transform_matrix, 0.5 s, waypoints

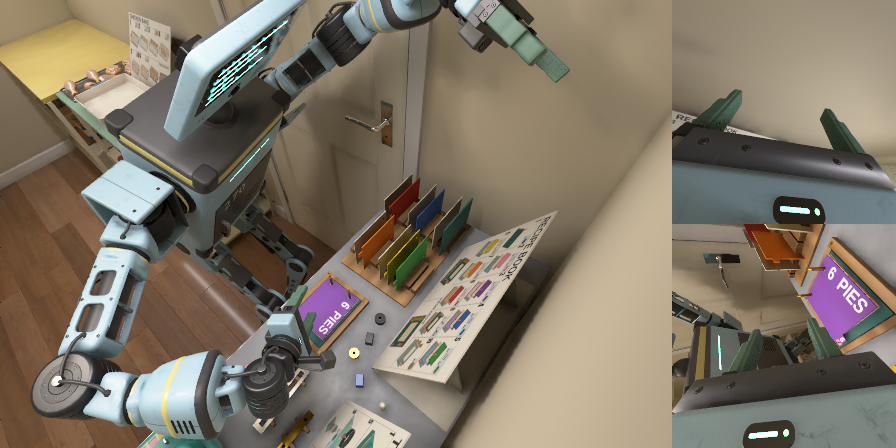R 435 -238 146, -22 89 -41, 30 -33 -89, 63. L 734 3 587, 77 -54 -34, -32 -78 54, 110. Base. Camera 711 -472 811, -36 53 -77, 89 44 -12
right matrix: 0.927 0.301 -0.224 0.435 0.322 -0.334 0.886 -0.238 0.192 -0.893 -0.407 0.146; gripper: 0.063
left matrix: 0.555 -0.317 0.769 0.734 0.306 -0.782 -0.543 0.003 0.774 0.536 -0.337 0.587; gripper: 0.110
base: 0.000 0.000 0.000

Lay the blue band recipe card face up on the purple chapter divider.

right matrix: 0.735 0.674 -0.075 0.438 0.405 -0.348 0.846 -0.149 0.544 -0.652 -0.528 0.165; gripper: 0.038
left matrix: 0.555 -0.317 0.769 0.734 0.306 -0.782 -0.543 0.003 0.773 0.537 -0.337 0.587
